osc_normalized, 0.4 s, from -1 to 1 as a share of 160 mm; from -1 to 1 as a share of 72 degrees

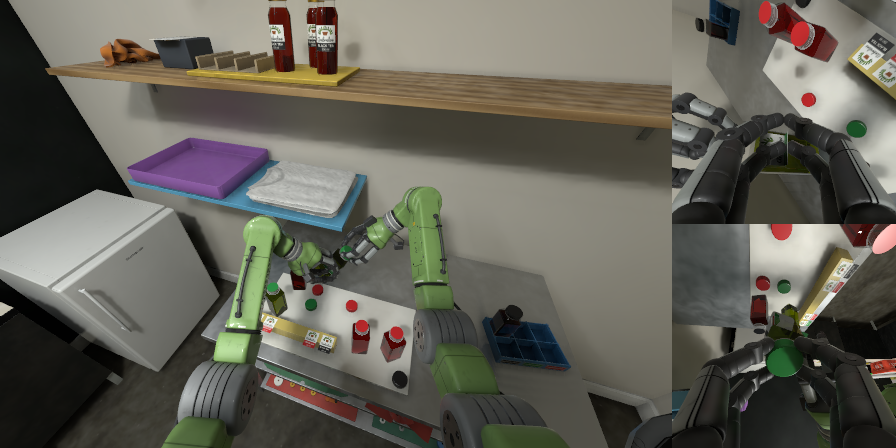R 627 -57 290, 2 70 -71, -100 8 6, 21, tips 19 -18 146, 18 19 146, -18 21 146, -18 -19 146. L 582 2 250, 16 -59 -79, -24 75 -61, 0, tips 18 7 146, 18 -8 147, -18 -5 145, -18 10 147. Base. Camera 120 -3 830, 76 -2 -65, -3 -100 0

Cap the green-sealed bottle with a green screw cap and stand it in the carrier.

[0.000, 0.000, 0.000, 0.000, 0.000, 0.000, 0.91, 0.000, 0.000, 0.000, 0.000, 0.000, 0.000, 0.000, 0.000, 0.000, 0.000, 0.000, 0.000, 0.000, 0.000, 0.000, 0.000, 0.000, 0.000, 1.00, 0.000, 0.000, 0.000, 0.000, 0.000, 0.000, 0.000, 0.000, 0.000, 0.000, 0.030, -0.006, 0.000, 0.000, 0.000]
